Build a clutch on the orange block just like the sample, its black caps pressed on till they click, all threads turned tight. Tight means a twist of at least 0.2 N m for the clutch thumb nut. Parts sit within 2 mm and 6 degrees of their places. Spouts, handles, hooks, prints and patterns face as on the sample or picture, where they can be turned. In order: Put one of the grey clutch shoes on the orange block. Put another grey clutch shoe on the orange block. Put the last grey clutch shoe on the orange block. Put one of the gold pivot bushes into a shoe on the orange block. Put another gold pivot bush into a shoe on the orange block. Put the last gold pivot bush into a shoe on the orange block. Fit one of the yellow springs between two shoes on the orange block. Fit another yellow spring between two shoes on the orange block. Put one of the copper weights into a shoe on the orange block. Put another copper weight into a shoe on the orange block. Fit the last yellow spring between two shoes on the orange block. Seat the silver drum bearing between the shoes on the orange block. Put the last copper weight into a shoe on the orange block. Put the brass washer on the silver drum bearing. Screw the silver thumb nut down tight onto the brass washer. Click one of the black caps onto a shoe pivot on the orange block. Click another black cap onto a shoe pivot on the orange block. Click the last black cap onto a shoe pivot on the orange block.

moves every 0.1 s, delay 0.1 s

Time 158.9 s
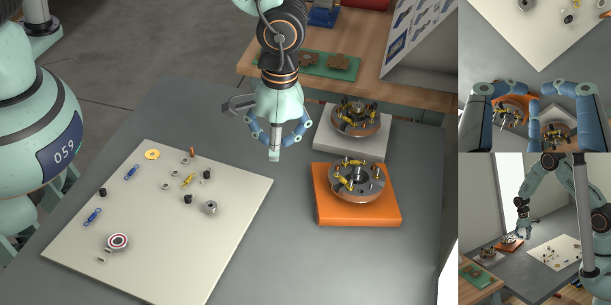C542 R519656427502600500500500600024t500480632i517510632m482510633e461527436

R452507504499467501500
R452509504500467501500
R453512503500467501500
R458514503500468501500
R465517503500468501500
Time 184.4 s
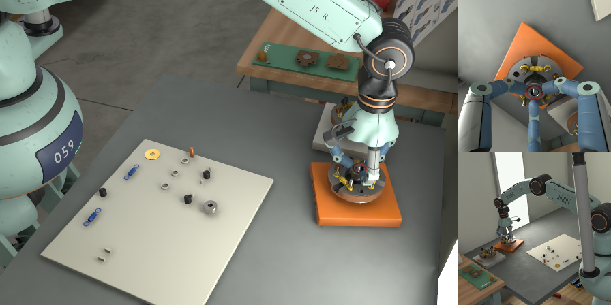C542 R564663420501600499496501600028t500477632i520510632m481510633e486565433

Rt500506497i494496497m508496496
Ri493495497m508496496
hold
hold
R501503500t500503499i496498499m504498498
Rt500501500i499500500m501500500
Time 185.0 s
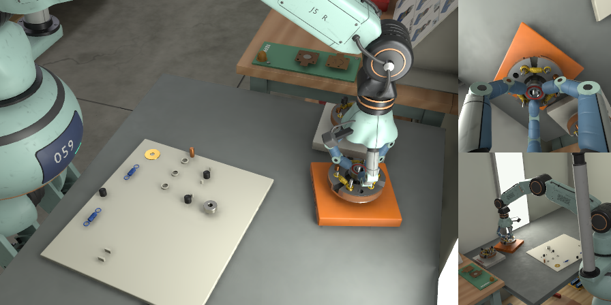C542 R564664420501600499496501600028t500478632i520510632m481510633e486565433

Rt500498500i502501500m498501500
Rt500497500i503502500m497502500
hold
Rt500498500
hold
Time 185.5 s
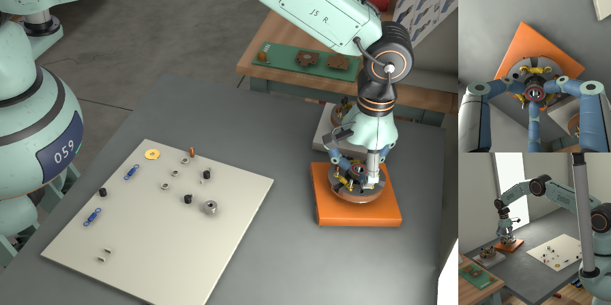C542 R564665420501600499496501600035t500474632i523512632m478512633e486566433

Ri499500500m499501500
hold
Ri499501501
Rt500500501i500501501
R499498500
R498495500
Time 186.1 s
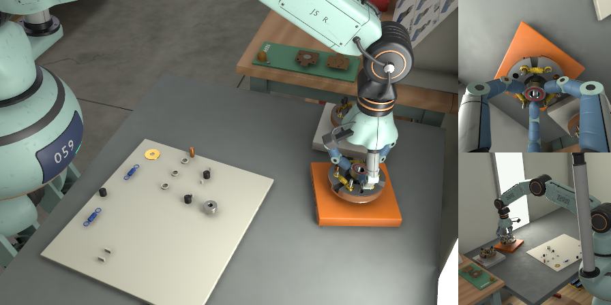C542 R564664420501600499496501600036t500474633i522513633m477513633e486565433

R498493500
R499495500
R500497500
hold
hold
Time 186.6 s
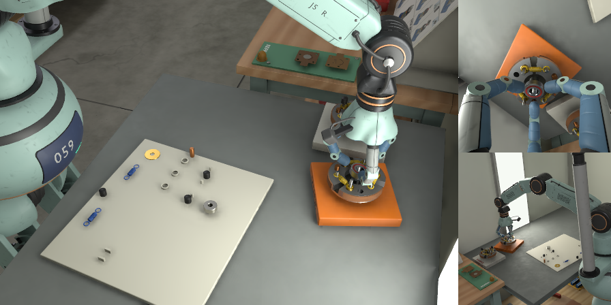C542 R563662420501600499496501600036t500474633i522513633m477513633e485563433

hold
Rt500505500i496498500m505498500
hold
Rt500505500i495498500m505498500
Rt500503500i496498500m504498500
Rt500500499i498499499m502498499
Rt500504497i493496496m507495496
